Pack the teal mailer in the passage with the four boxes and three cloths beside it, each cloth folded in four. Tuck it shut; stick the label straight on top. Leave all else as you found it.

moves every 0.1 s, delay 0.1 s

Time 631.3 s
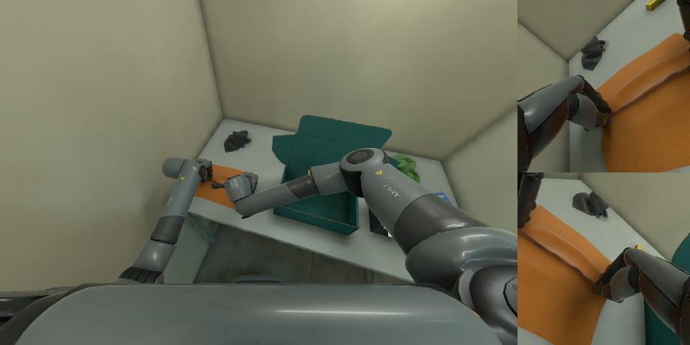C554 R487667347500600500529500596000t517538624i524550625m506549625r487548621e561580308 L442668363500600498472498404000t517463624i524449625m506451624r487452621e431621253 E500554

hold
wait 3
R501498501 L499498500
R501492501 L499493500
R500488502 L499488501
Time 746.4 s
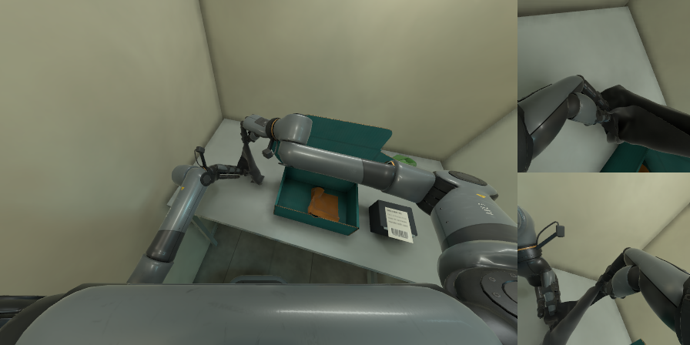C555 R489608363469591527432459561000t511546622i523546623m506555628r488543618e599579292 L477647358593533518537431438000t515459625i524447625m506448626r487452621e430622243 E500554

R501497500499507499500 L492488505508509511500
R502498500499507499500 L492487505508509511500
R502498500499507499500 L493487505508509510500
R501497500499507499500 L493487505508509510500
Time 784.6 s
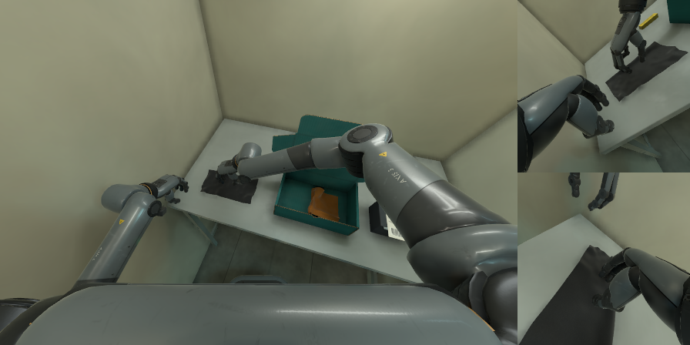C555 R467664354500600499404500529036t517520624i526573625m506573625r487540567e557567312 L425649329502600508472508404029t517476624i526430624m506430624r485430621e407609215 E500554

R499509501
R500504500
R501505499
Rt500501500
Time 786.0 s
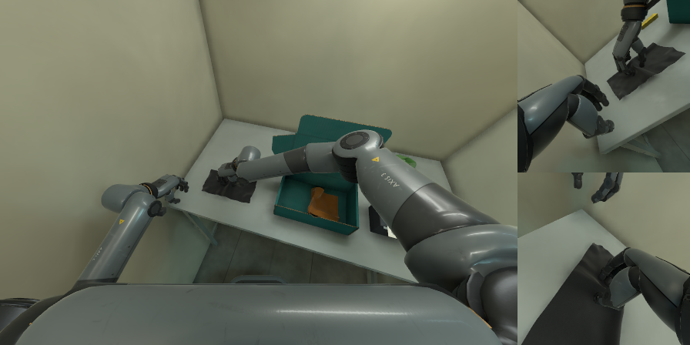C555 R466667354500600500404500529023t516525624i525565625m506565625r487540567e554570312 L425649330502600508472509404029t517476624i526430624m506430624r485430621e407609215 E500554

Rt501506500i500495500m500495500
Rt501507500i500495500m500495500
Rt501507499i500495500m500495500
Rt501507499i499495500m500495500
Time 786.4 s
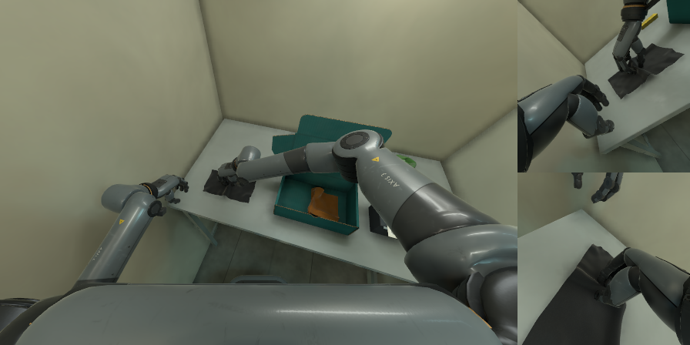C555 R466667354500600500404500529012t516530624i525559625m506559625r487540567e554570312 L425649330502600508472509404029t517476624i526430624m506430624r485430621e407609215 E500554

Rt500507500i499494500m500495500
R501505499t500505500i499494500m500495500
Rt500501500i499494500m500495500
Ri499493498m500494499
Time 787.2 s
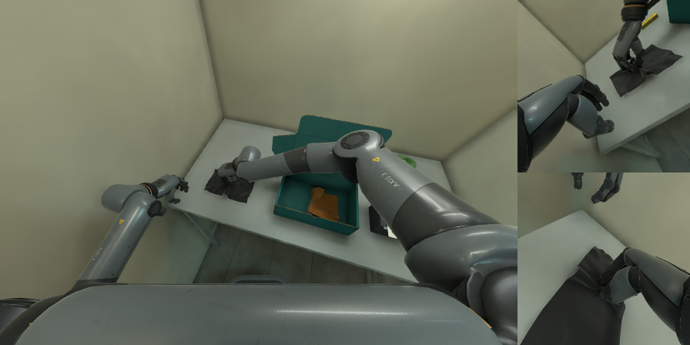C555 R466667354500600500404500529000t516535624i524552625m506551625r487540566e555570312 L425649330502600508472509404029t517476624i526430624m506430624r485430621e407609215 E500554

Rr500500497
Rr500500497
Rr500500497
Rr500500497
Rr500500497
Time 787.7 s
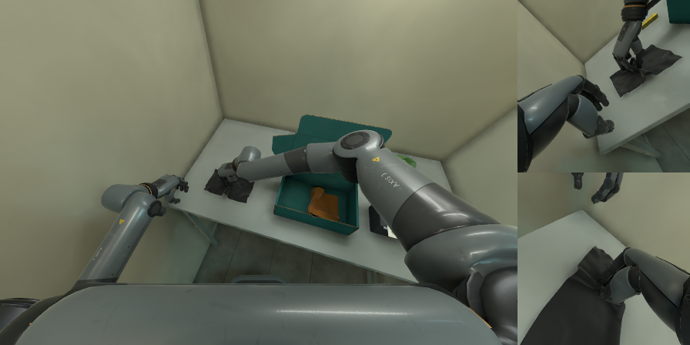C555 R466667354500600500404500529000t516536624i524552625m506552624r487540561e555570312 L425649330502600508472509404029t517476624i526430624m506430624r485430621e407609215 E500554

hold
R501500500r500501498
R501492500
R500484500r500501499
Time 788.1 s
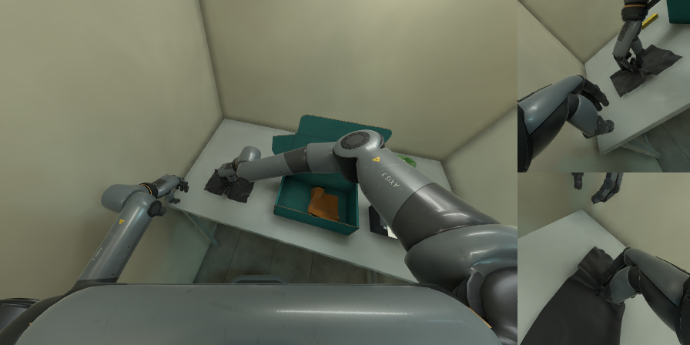C555 R467667354500600500404500529000t516536624i524552625m506552624r487540558e555570312 L425649329502600508472509404029t517476624i526430624m506430624r485430621e407609215 E500554

R500479500r500501499
R501475500r500501499e506482505
R501472499r500501499
R501469500r500501499
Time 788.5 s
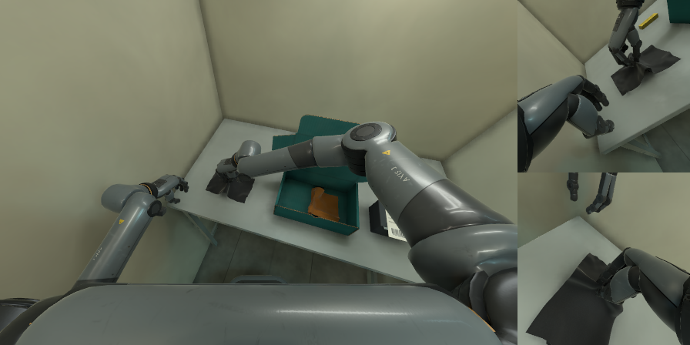C555 R467659354500600500404500529000t516536624i524552625m506552624r487542557e558565313 L425649329502600508472508404029t517476624i526430624m506430624r485430621e407609215 E500554

R501468500
R501469499
R501468499
R501469499e507477501
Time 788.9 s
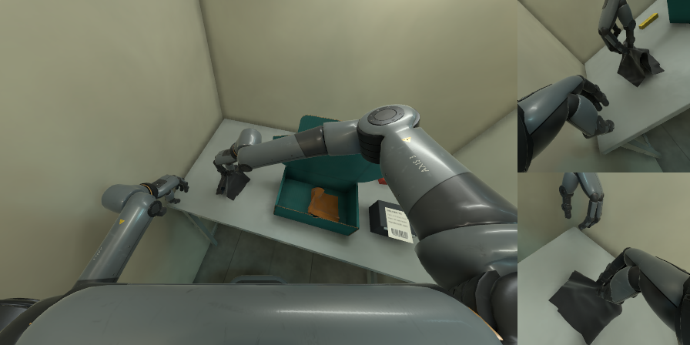C555 R467645354500600500404500529000t516536624i524552625m506552624r486543556e563557314 L425649329502600508472508404029t517476624i526430624m506430624r485430621e407609214 E500554

R501467500
R500475500
R500489499
hold
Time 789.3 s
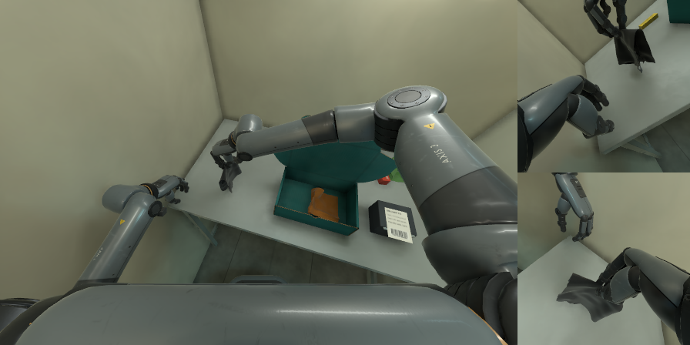C555 R468633354500600500404500529000t516536624i524552625m506552624r486543556e566549315 L425650329502600508472508404029t517476624i526430624m506430624r485430621e407609215 E500554

R500500500
hold
R500500500
hold
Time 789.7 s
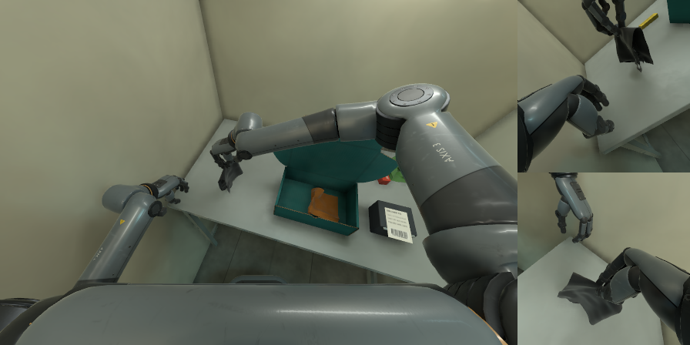C555 R468632353500600500404500529000t516536624i524552625m506552624r486543556e566548314 L425650329502600508472508404029t517476624i526430624m506430624r485430621e407609214 E500554

hold
hold
hold
hold
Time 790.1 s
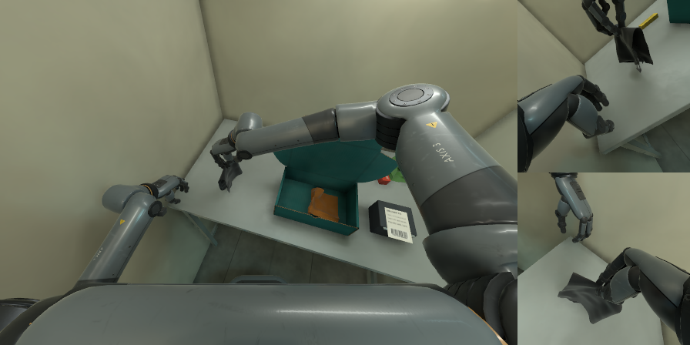C555 R468632354500600500404500529000t516536624i524552625m506552624r486543556e566548314 L425650329502600508472508404029t517476624i526430624m506430624r485430621e407609214 E500554

hold
hold
hold
hold
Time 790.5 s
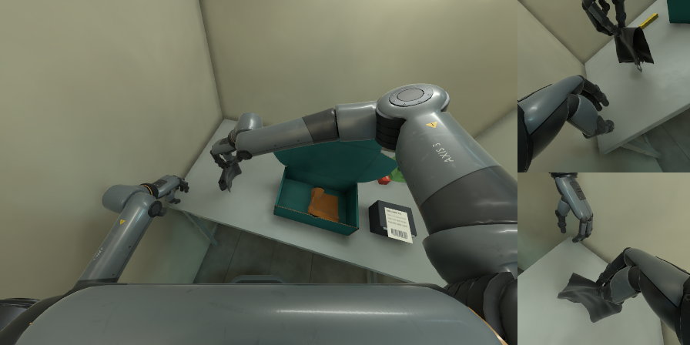C555 R468632353500600500404500529000t516536624i524552625m506552624r486543556e566548315 L425650329502600508472508404029t517476624i526430624m506430624r485430621e407609214 E500554

hold
hold
hold
hold
R514487497
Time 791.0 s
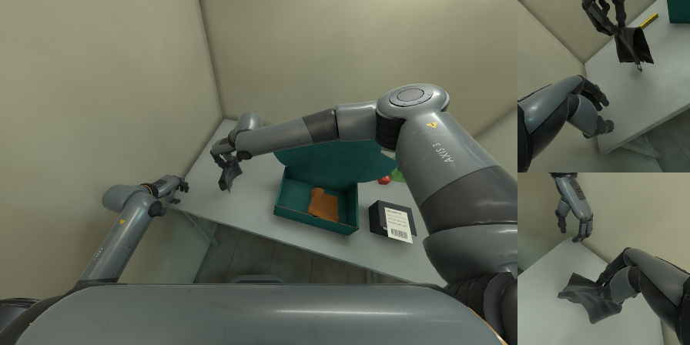C555 R468633353500600500404500529000t516536624i524552625m506552624r486543556e566548315 L425650329502600508472508404029t517476624i526430624m506430624r485430621e407609214 E500554

R528475494
R534469492
R535469491e533475488
R535473491
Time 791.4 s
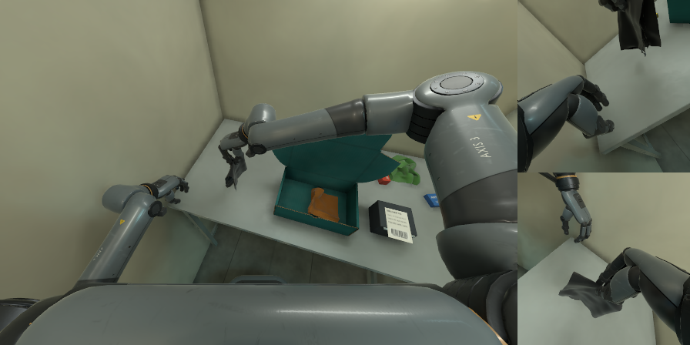C555 R478622351500600500404500529000t516536624i524552625m506552624r486543556e576542312 L425650329502600508472508404029t517476624i526430624m506430624r485430621e407609214 E500554

R535476492
R537482491
R539489491
R541494490e530491478
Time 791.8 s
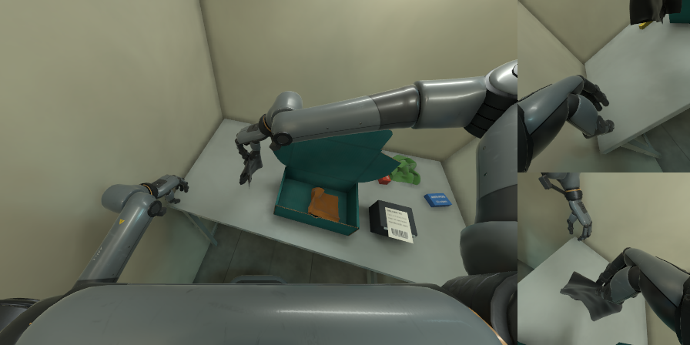C555 R494613347500600500404500529000t516536624i524552625m506552624r486543556e591534305 L425649329502600508472508404029t517476624i526430624m506430624r485430621e407609214 E500554

R542497491e529491476
R542498491
R542499490
R542499490
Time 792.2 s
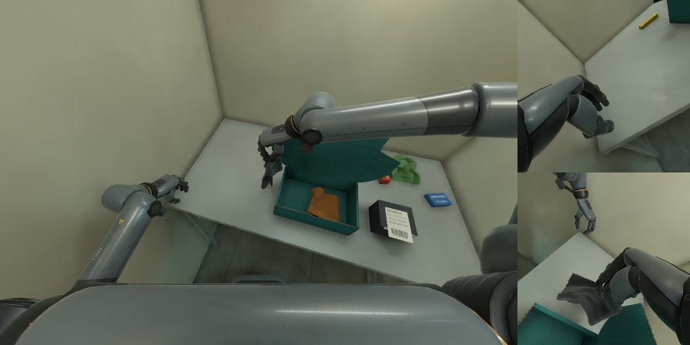C555 R512612343499600500404500529000t516536624i524552625m506552624r486543556e604531295 L425649329502600508472508404029t517476624i526430624m506430624r485430621e407609215 E500554

R542499490
R543498491
R542498491e518495470
R541499491e515495471
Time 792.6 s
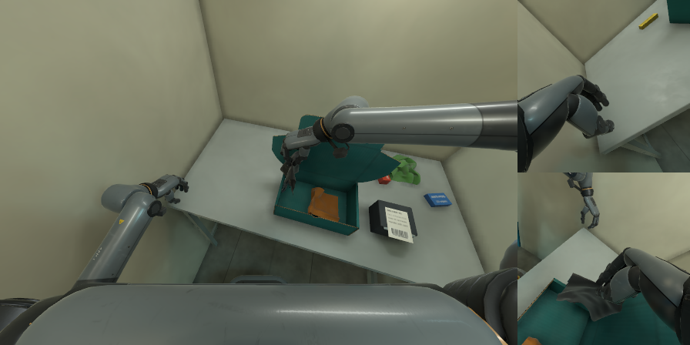C555 R530611339499600500404500529000t516536624i524552625m506552624r486543556e615530282 L425649329502600508472508404029t517476624i526430624m506430624r485430621e407609215 E500554

R540500491e514495470
R539502490
R538503490
R537504490
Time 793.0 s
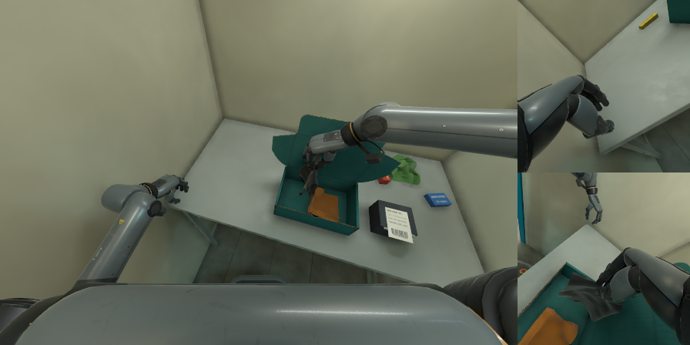C555 R547611335499600500404499529000t516536624i524552625m506552624r486543556e621529268 L425649329502600508472508404029t517476624i526430624m506430624r485430621e407609215 E500554

R537505490500500499500
R537505490
R536505490
R534506491
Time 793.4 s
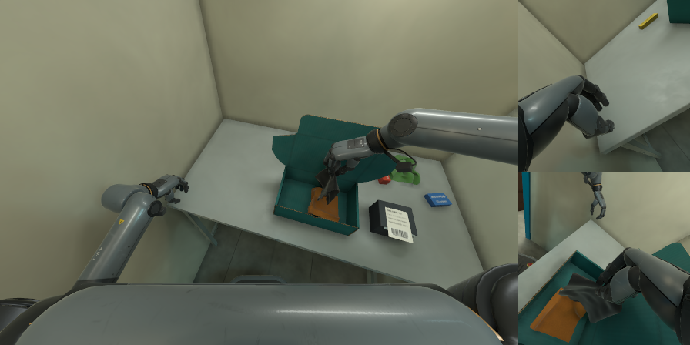C555 R563613331500600500404500529000t516536624i524552625m506552624r486543556e625528257 L425649329502600508472508404029t517476624i526430624m506430624r485430621e407609215 E500554

R531509492
R526512493
R522515494
R518517495
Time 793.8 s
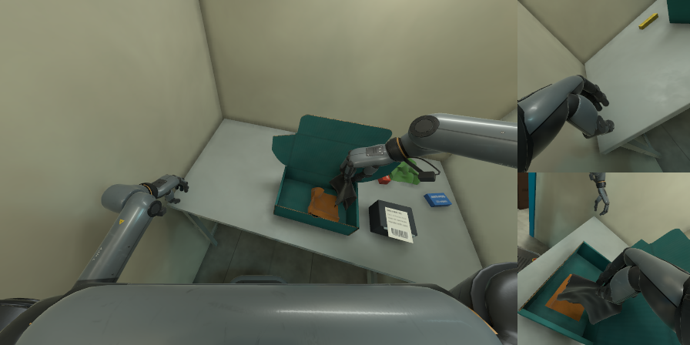C555 R576618328500600500404500529000t516536624i524552625m506552624r486543556e625528251 L425649329502600508472508404029t517476624i526430624m506430624r485430621e407609215 E500554

R515517496
R513516497
R511515497
R510514497
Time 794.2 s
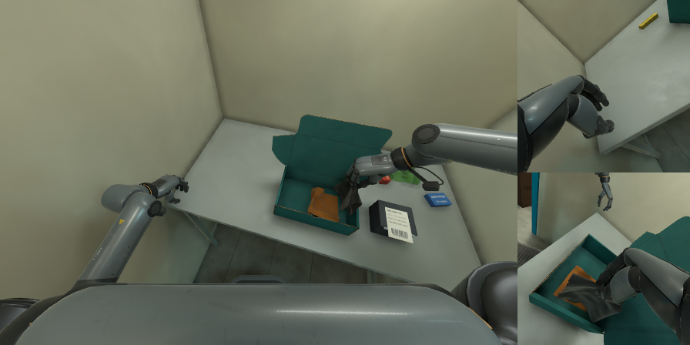C555 R582625326500600500404500529000t516536624i524552625m506552624r486543556e626529251 L425649329502600508472508404029t517476624i526430624m506430624r485430621e407609215 E500554

R509513496
R508511497
R507510497
R505507499
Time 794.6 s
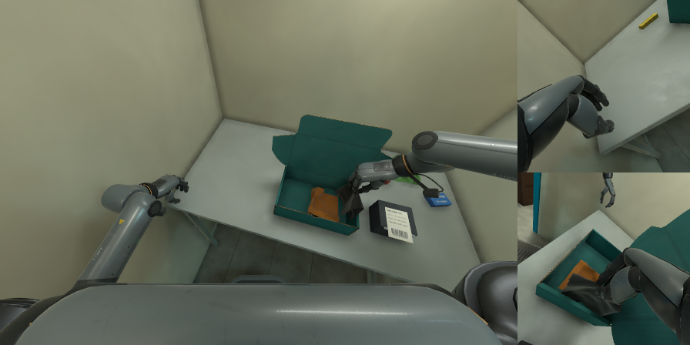C555 R586630325500600500404500529000t516536624i524552625m506552624r486543556e626530252 L425649329502600508472508404029t517476624i526430624m506430624r485430621e407609215 E500554

R503504500
hold
R500500499
R500500499
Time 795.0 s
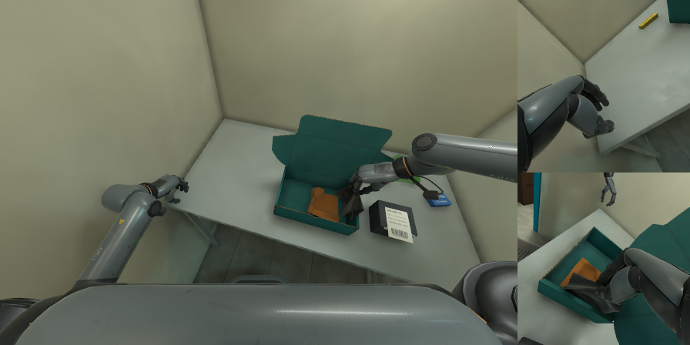C555 R587632325500600500404500529000t516536624i524552625m506552624r486543556e626531253 L425649329502600508472508404029t517476624i526430624m506430624r485430621e407609214 E500554

hold
hold
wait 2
R497503501
R495506502
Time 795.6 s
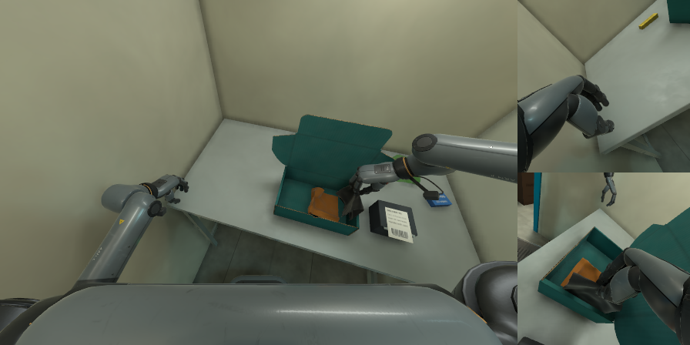C555 R587632325500600500404500529000t516536624i524552625m506552624r486543556e626531252 L425649329502600508472508404029t517476624i526430624m506430624r485430621e407609215 E500554

R493508502
R493507502
R491507502
R490507503
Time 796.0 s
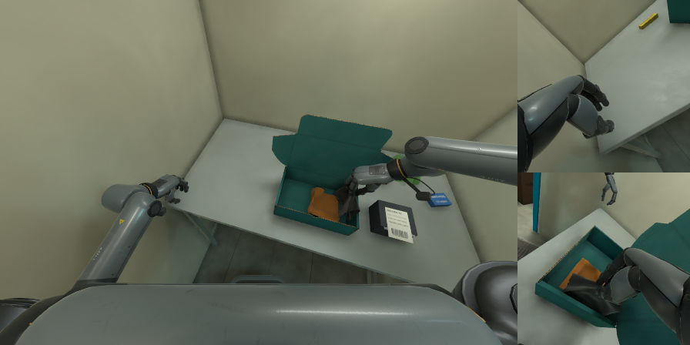C555 R585635325500600499404500529000t516536624i524552625m506552624r486543556e626532255 L425649329502600508472508404029t517476624i526430624m506430624r485430621e407609214 E500554

R490506503
R489506503e498501510
R489507503
R489506504
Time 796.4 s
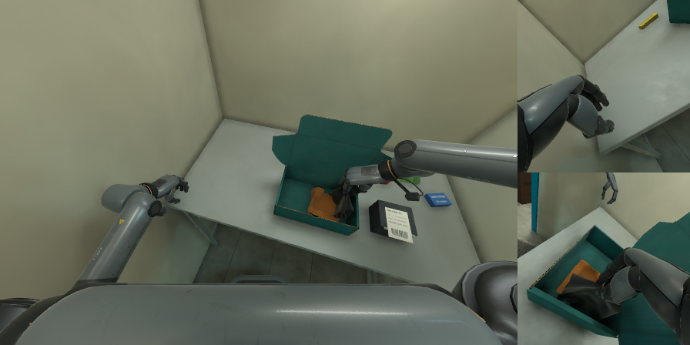C555 R580638327500600499404500529000t516536624i524552625m506552624r486543556e625533259 L425649329502600508472508404029t517476624i526430624m506430624r485430621e407609215 E500554

R489507503
R489508503
R489509503
R490510503
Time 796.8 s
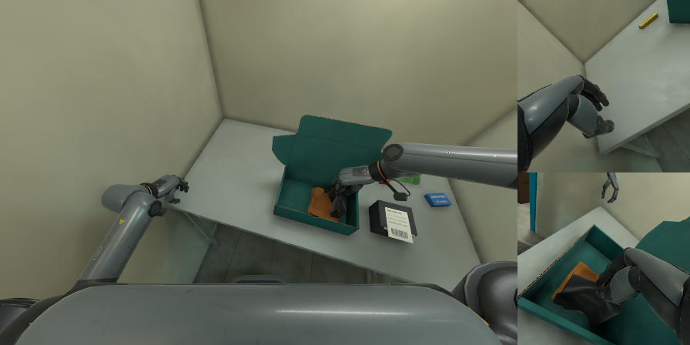C555 R575641328500600499404500529000t516536624i524552625m506552624r486543556e625535263 L425649329502600508472508404029t517476624i526430624m506430624r485430621e407609215 E500554

R490511503
R489512503
R490512504
R490512503
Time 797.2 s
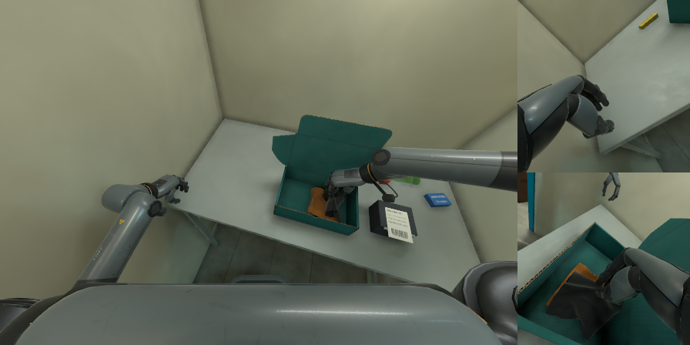C555 R571646330500600499404500529000t516536624i524552625m506552624r486543556e623538268 L425649329502600508472508404029t517476624i526430624m506430624r485430621e407609215 E500554

R490512503
R490512502
R489512503e494505514
R489512503
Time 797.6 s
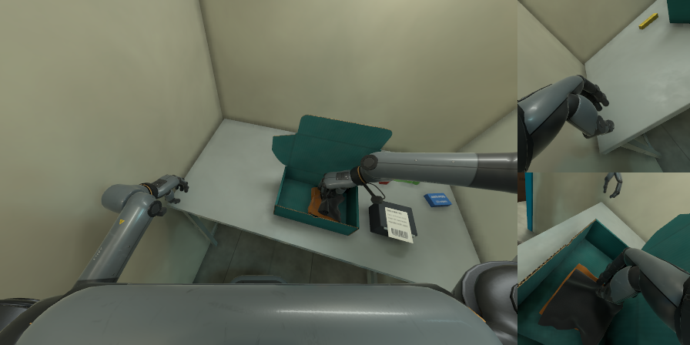C555 R566651331500600499404500529000t516536624i524552625m506552624r486543556e622541273 L425649329502600508472508404029t517476624i526430624m506430624r485430621e407609215 E500554

R490512504
R490512503
R491511502
R492509502
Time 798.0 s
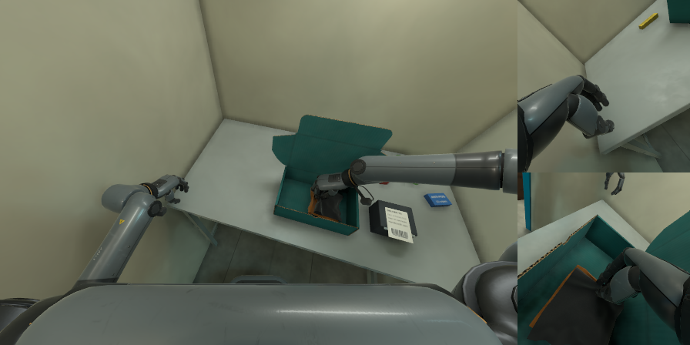C555 R562657332500600499404500529000t516536624i524552625m506552624r486543556e619544278 L425649329502600508472508404029t517476624i526430624m506430624r485430621e407609214 E500554

R494506501
R496503501
R499501501
hold
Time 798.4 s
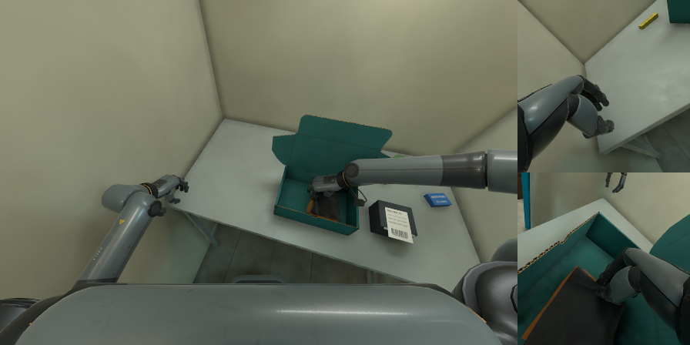C555 R559660333500600499404500529000t516536624i524552625m506552624r486543556e618545281 L425649329502600508472508404029t517476624i526430624m506430624r485430621e407609214 E500554

hold
R499500500t502517495i499492497m500494497r500500501
R498500501t502511497i500496498m500498498r500499505
R497500501t501499499i501508500m500507500
Rt501501499i500503499m500504500r500497507
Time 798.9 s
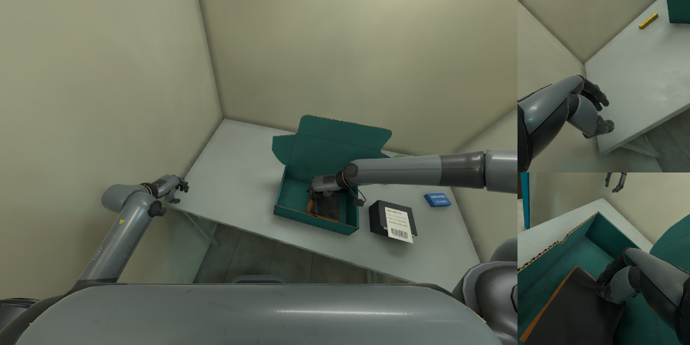C555 R559660333500600500404500529000t516536624i524553625m506552625r486542558e617546281 L425649329502600508472508404029t517476624i526430624m506430624r485430621e407609215 E500554

R498500500t500494500i501509499m500509500r500498507
R497500500t500497501i500504500m500504501r500499505
R497500501t500492500i501508500m500508500
R498500501t500497500i500502500m500502500
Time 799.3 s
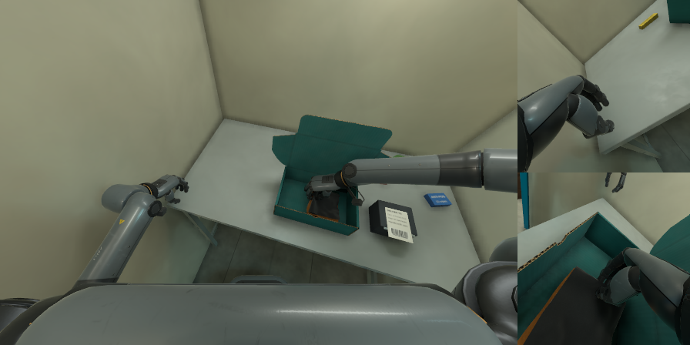C555 R558660333500600500404500529010t517534624i525560624m506560625r487540566e617546282 L425649329502600508472508404029t517476624i526430624m506430624r485430621e407609215 E500554

R498500501t500493500i501507500m500507500
Rt500492500i501508500m500508500
R499499500
hold
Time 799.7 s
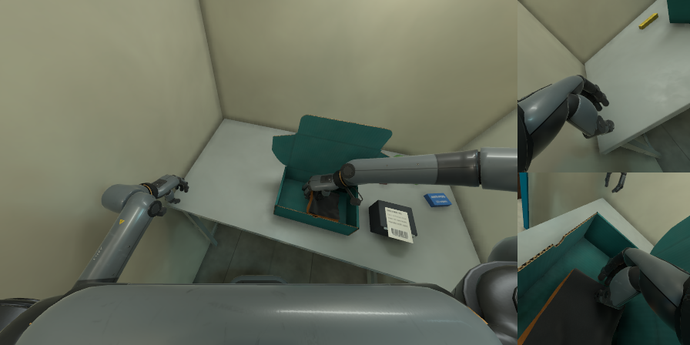C555 R557660334500600500404500529024t517527624i525567624m506567625r487540566e617546283 L425649329502600508472508404029t517476624i526430624m506430624r485430621e407609215 E500554

hold
R500498500t500498500i500501500m500501500
R498489500
R495479500t500498500i500502500m500502500
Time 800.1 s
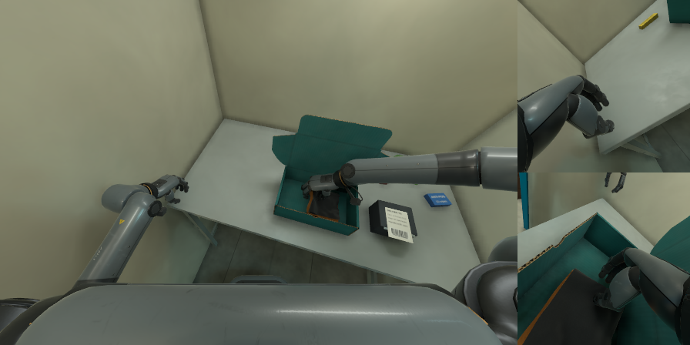C555 R557659334500600500404500529032t517523623i526571624m506571625r487540566e617545283 L425649329502600508472508404029t517476624i526430624m506430624r485430621e407609215 E500554

R493474500e500480497
R493473499e500480496
R492474498e501482494
R491475496e502484492
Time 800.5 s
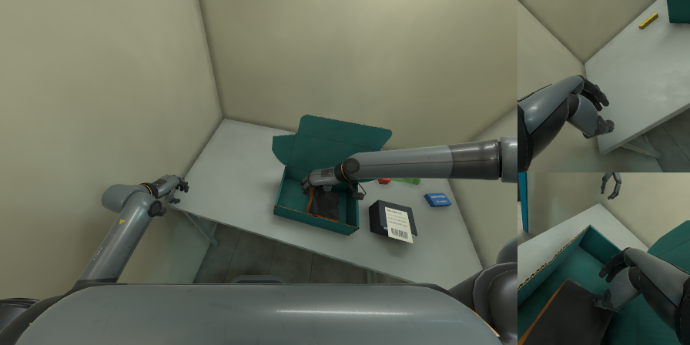C555 R554649334500600500404500529035t517521623i526573624m506573625r487540566e617538281 L425649329502600508472508404029t517476624i526430624m506430624r485430621e407609215 E500554

R490475496e501485493
R490475496e501484492
R489475496
R490477495
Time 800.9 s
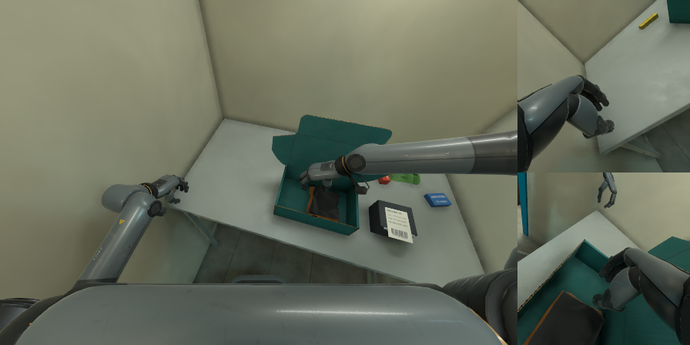C555 R550638332500600500404500529036t517521623i526573624m506573625r487540566e617531278 L425649329502600508472508404029t517476624i526430624m506430624r485430621e407609215 E500554

R494486497
R499495499
hold
hold
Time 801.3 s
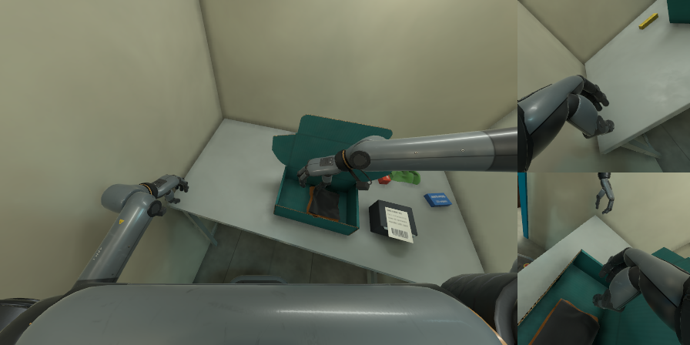C555 R548632331500600500404500529036t517521623i526573624m506573625r487540566e618528275 L425649329502600508472508404029t517476624i526430624m506430624r485430621e407609215 E500554

hold
hold
hold
Re504506496
Re508515492
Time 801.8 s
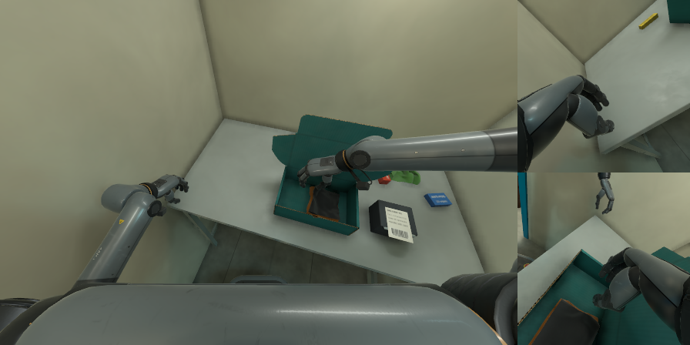C555 R548632331500600500404500529036t517521623i526573624m506573625r487540566e618528275 L425649329502600508472508404029t517476624i526430624m506430624r485430621e407609215 E500554

R500500500e508518492
Re508518491
Re507517491
Re507517490
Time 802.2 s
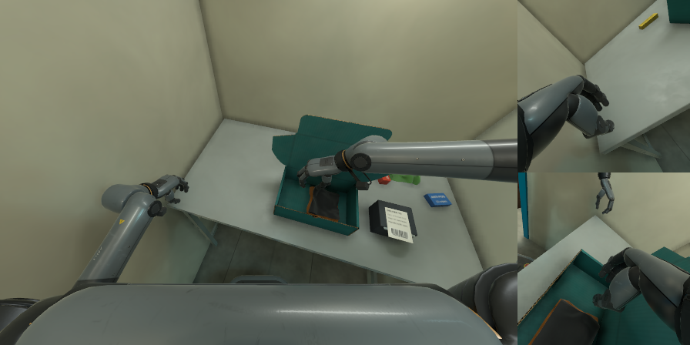C555 R548632331500600499404500529036t517521623i526573624m506573625r487540566e621535272 L425649329502600508472508404029t517476624i526430624m506430624r485430621e407609215 E500554

Re506517491
Re505517492
Re504517493
Re504519492
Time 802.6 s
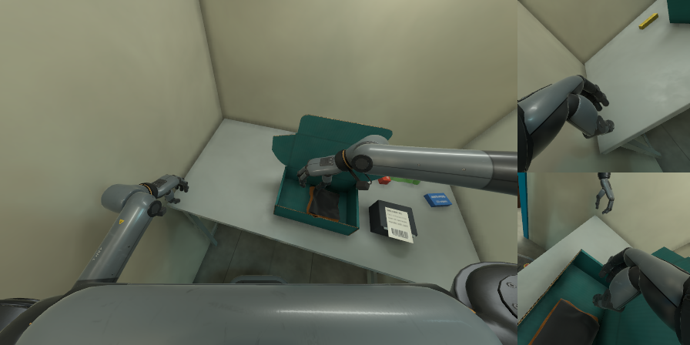C555 R548632331500600500404500529036t517521623i526573624m506573625r487540566e624542268 L425649329502600508472508404029t517476624i526430624m506430624r485430621e407609215 E500554

Re504519491 Le500500500
R500501499e503520491 Le500499499
Re503521490
Re502524490
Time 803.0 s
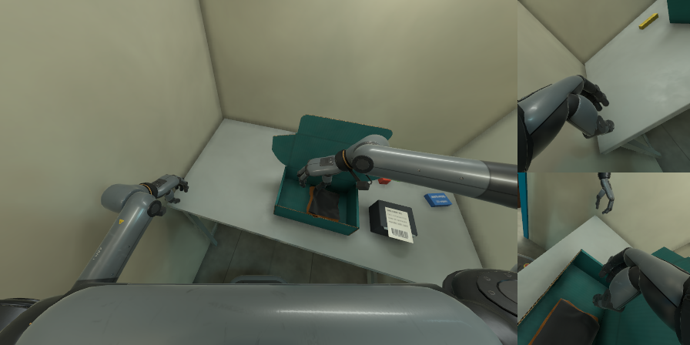C555 R548632331500600500404500529036t517521623i526573624m506573625r487540566e626550264 L425649329502600508472509404029t517476624i526430624m506430624r485430621e407609215 E500554

Re501527489
Re500529488
Re498531488
R500500499e495535488
